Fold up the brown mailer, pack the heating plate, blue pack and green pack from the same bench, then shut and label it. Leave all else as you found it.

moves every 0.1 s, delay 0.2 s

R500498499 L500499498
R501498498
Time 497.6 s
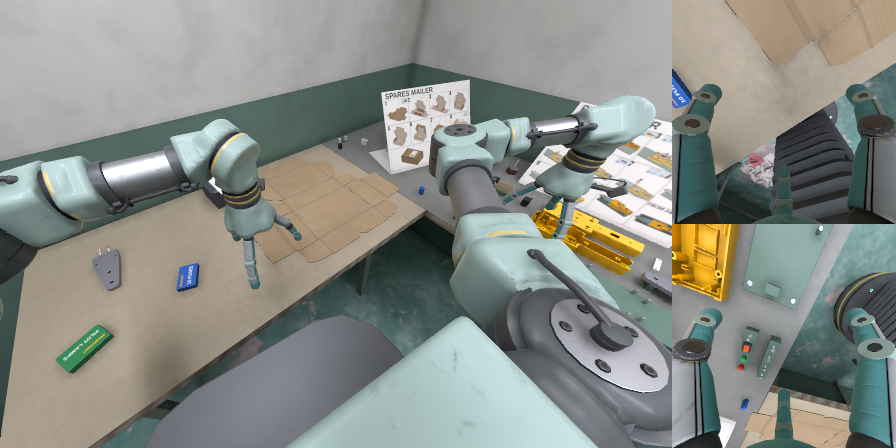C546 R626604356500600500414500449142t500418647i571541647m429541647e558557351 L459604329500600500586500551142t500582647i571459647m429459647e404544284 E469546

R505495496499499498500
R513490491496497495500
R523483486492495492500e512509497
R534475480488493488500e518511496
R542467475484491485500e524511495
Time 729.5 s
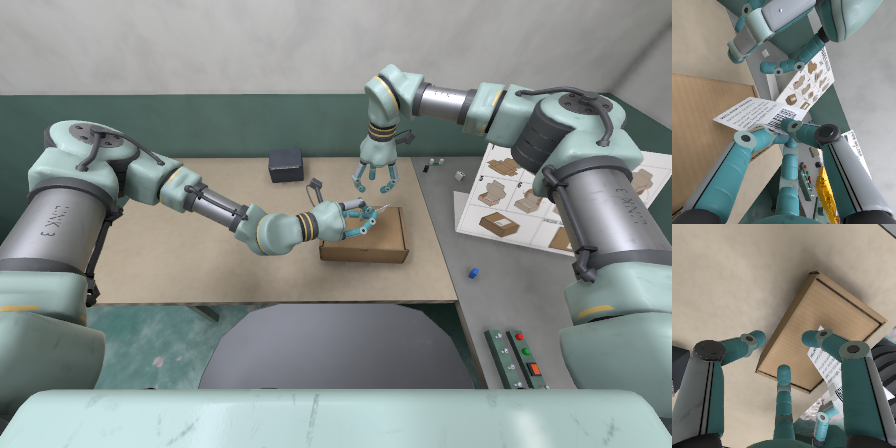C552 R525610369500600501495501400048t500468647i527516647m473516646e578545322 L519607341587524542524403506001t500504645i493495640m488504646e411552319 E500552

L499505498513512509500
L500505499513512509500
L500505499513512509500e499500500
L501505498513511509500t499487493i489519485e498502500
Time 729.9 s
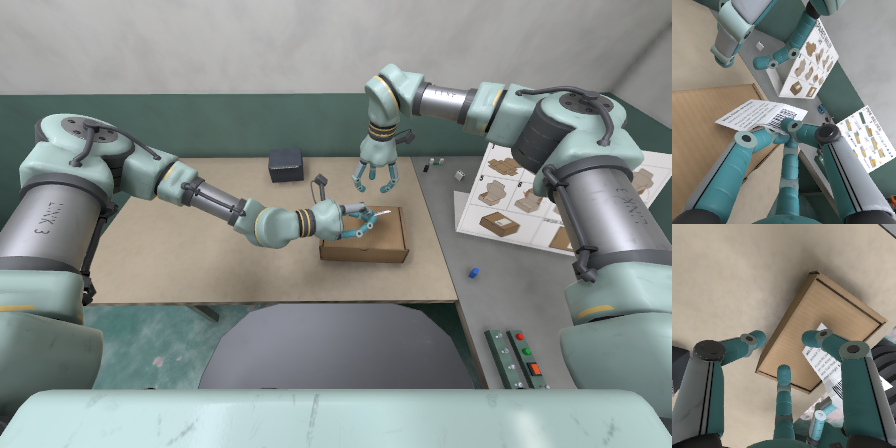C552 R525610369500600501495501400048t500468647i527516647m473516646e578545322 L519609340590528534534407486001t500504645i492495640m488504646e410550319 E500552

L500502499509508506500e497503499
hold
hold
hold
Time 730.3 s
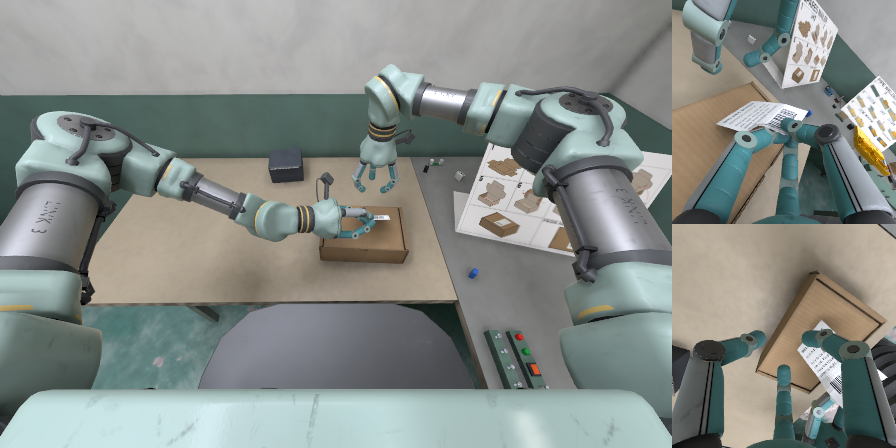C552 R525610369500600501495501400048t500468647i527516647m473516646e578545322 L519612340591532527540413470001t500504645i493495640m488504646e410551319 E500552

hold
Lt499488493i489520484m534509475
hold
L501498497
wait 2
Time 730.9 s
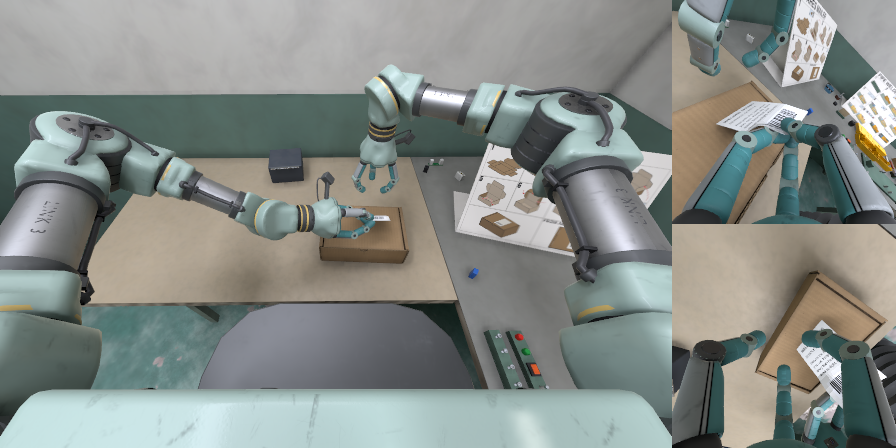C552 R525610369500600501495501400048t500468647i527516647m473516646e578545322 L519612340591532527540413470001t500504645i493495640m488504646e410551319 E500552

hold
R500499499 L501499505501499502500
R500499500 L502499511501499505500
R500501499 L502498516501499507500
R500504498 L502499516500499507500
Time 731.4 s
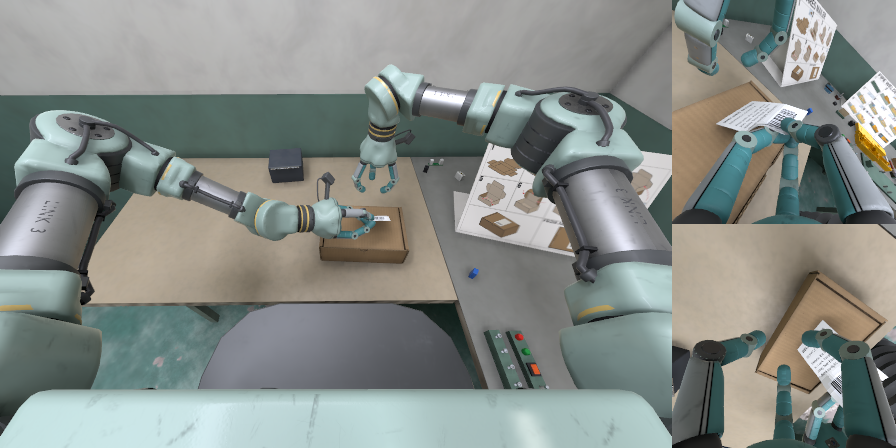C552 R525610369500600501495501400048t500468647i527516647m473516646e578545323 L520612342590534528542415469001t500504645i493495640m488504646e411549319 E500552

R500507496 L502501511t499488493i489521483m534509474
R500509495 L501504504
R500512495 L500508496
R500514495 L499510491
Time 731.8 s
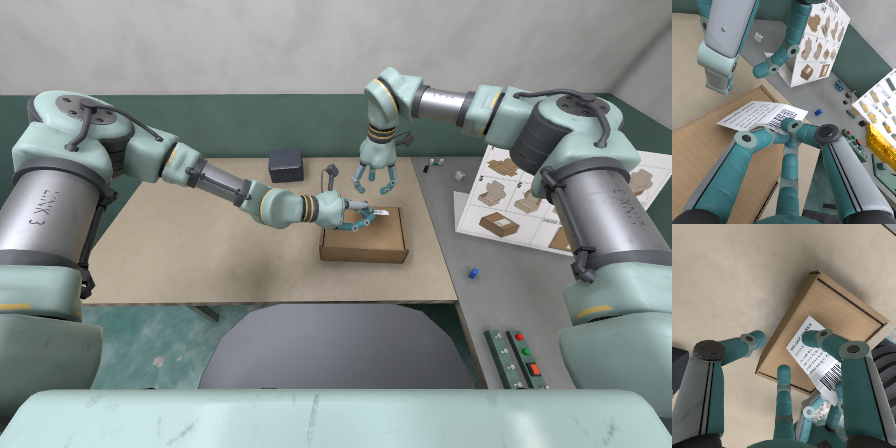C552 R525612369500600501495501400048t500468647i527516647m473516646e578547322 L520612346587539528547417470001t500504645i493496640m488504646e414545320 E500552

R500515495 L500513488
R500515494 L500513487
R500515494 L500514488
R500514495 L500513490
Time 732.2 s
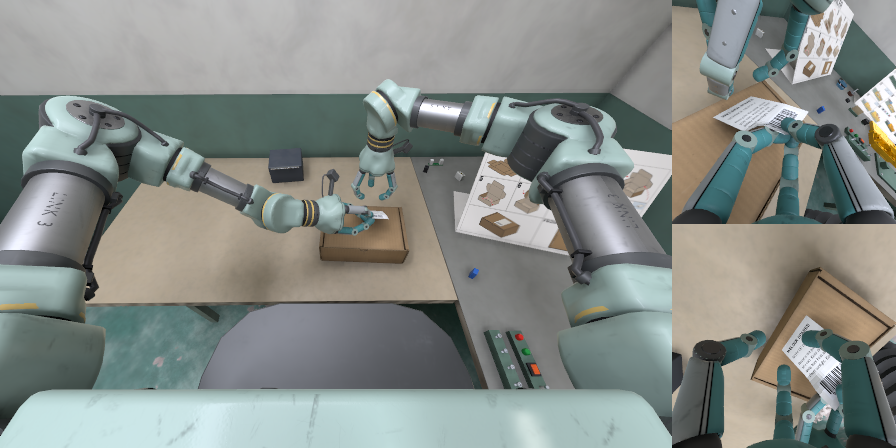C552 R525618367500600501495501400048t500468647i527516647m473516646e579550322 L520617343587539528547417470001t500505645i493496640m488504646e415548321 E500552

R500512496 L500511492e500514500
R500510496 L500508494e498515499
R500506497 Le497510499
R500502498
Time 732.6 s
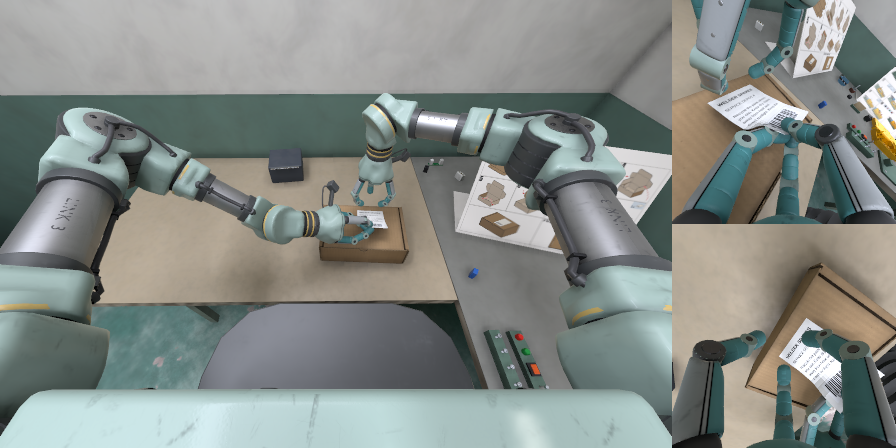C552 R525622366500600501495501400048t500468647i527516647m473516646e580553322 L520621341587539528547417470001t500505645i493496640m488504646e415552321 E500552

hold
Lt499488493i490522483
hold
R500500499
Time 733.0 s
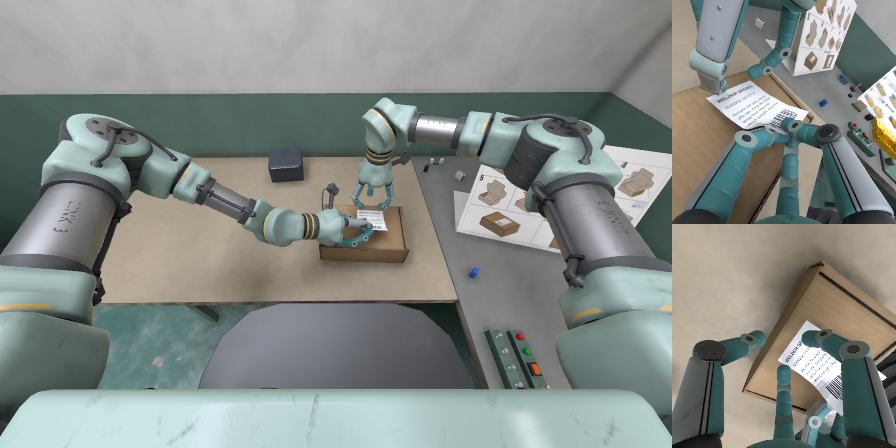C552 R525623366500600501495501400048t500468647i527516647m473516646e580554322 L520622340587539528547417470001t500505645i493496640m488504646e415553321 E500552

R500505499
R500510498
R500513498
R500512498
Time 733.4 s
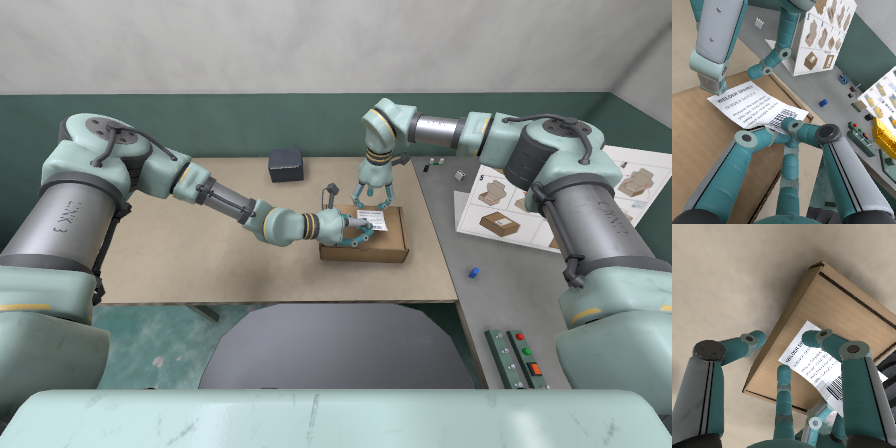C552 R525624366500600501495501400048t500468647i527516647m473516646e580555322 L520621341587539528547417470002t500505645i493496640m488505646e415553321 E500552

R500510498
R500507499 Lt499490495i489515486m528507481
Rm499500500 Lt500497498i497506496m510503495
Lt500501500i501500500m499500500
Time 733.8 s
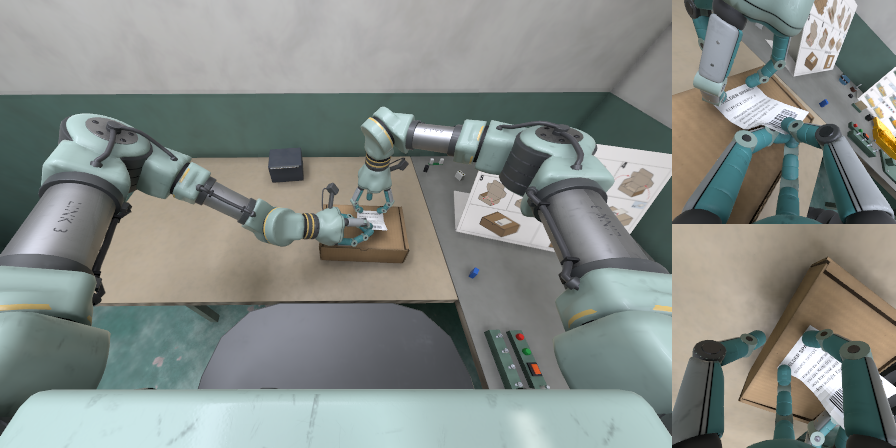C552 R525628366500600501495501400048t500468647i528516646m473516646e579557322 L520622341587539529547417470001t500505645i493496640m488505646e415553321 E500552

Lt500502500i502499500m498499500
Ri500499501m499499501 Lt500504500i503499500m498499499
Lt500505500i504499500m497499499
Rm498499502 Lt500511501i514495504m494492499
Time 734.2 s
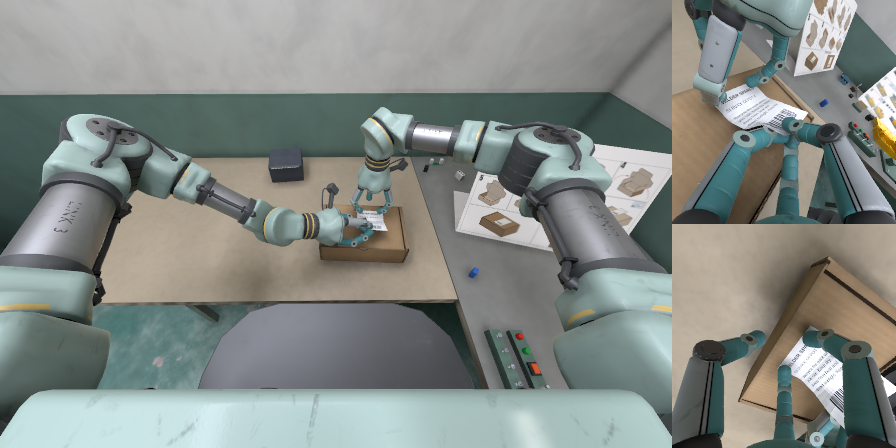C552 R525628366500600501495501400048t500468647i528517646m473516646e579557323 L520622341587539529547417470005t500507645i494493640m486502647e415553321 E500552

Li516494506m494491500
Li518494506m498490500
Li515497505m501495501
R501506499501500500500 Li513500503m503498500
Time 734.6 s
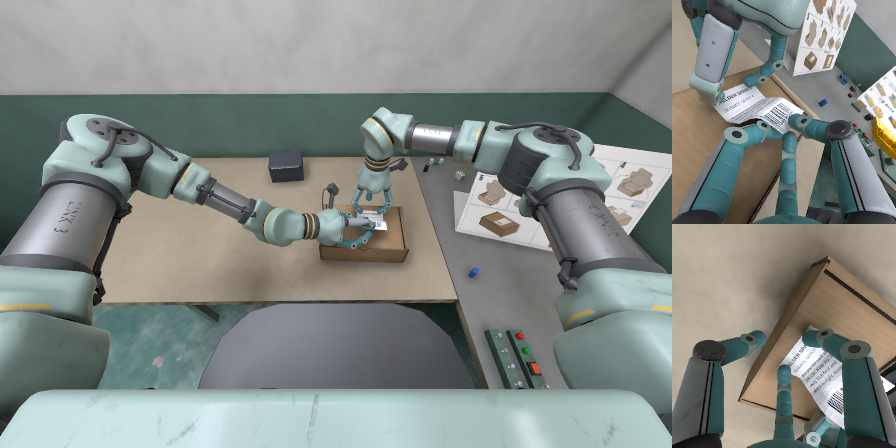C552 R525628366500600501495501400048t500468647i528516646m473516646e579557323 L520621341587539528547417470017t500517646i506489644m481495646e415553322 E500552

Rm497500502 Li510502502
Li507504501
Rm496500502
Li500503500
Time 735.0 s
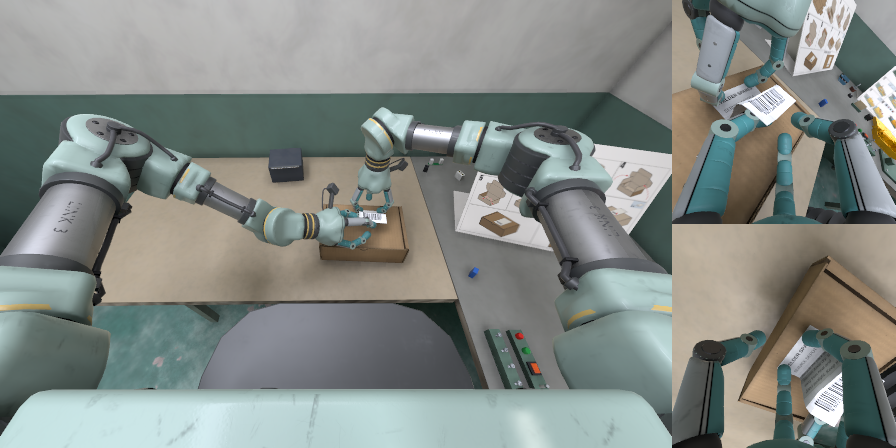C552 R525628367500600502495502400048t500468647i528516646m473516646e580557323 L520621341587539528547417470024t500518646i521489648m484491646e415553322 E500552

Li498502500
Ri499500502m495501502 Li497502499
Li496501499
L500499499i496501499
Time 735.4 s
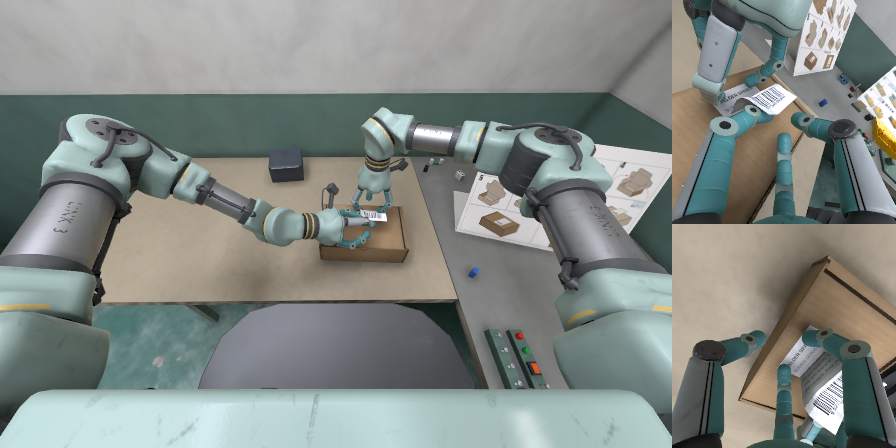C552 R525628367500600502495502400048t500468647i528516646m474516646e580557323 L520621341587539529547417470024t500518646i522492648m484491646e415553322 E500552

Ri500500501m495501501 L498499496i495500500
L493498492i496500500
L485497486i497499500e480504492
Ri501500501 L476495482e469505487
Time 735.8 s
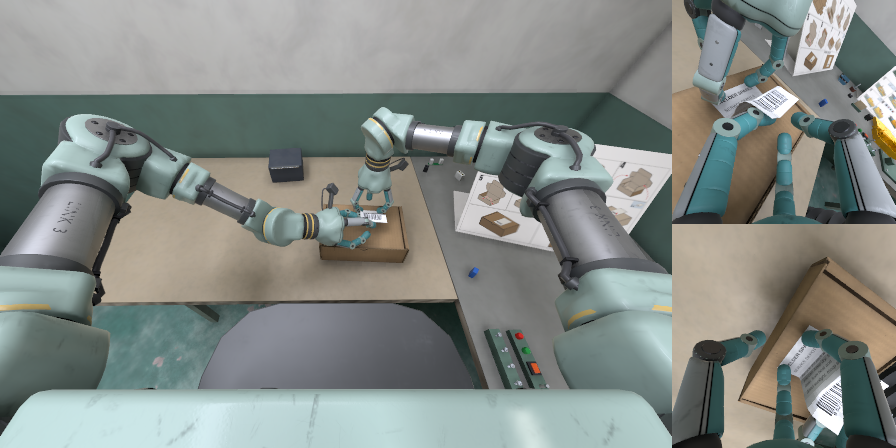C552 R525628367500600502495502400047t500468647i527516647m473516647e579557323 L519621340587539528547417470021t500518646i517492647m484491646e414553321 E500552

L464490478e459500481
L457485477e450498474
Ri502499501 L453480478i501499500e446491469
L453480478e446493463
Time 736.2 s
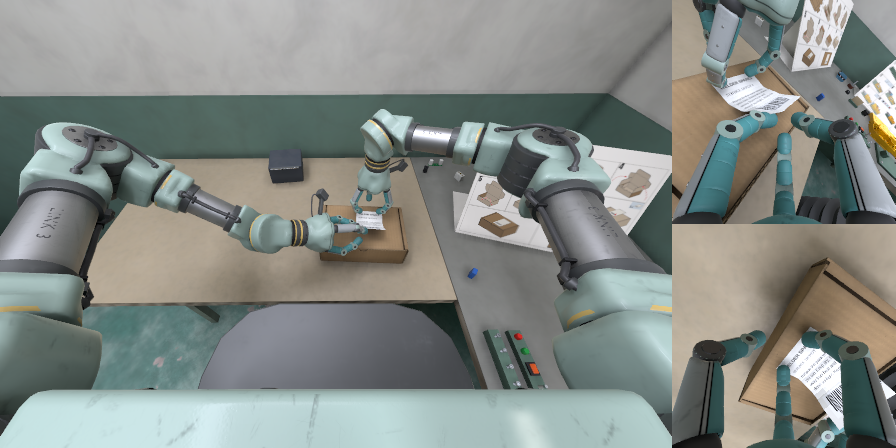C552 R525629367500600502495502400048t500468647i527516647m472515646e579557323 L510620334587540529547417470020t500518646i515491647m484491646e401553315 E500552

Ri502500501m496502502 L453479478
L456481478
Ri503500501 L469486484
hold
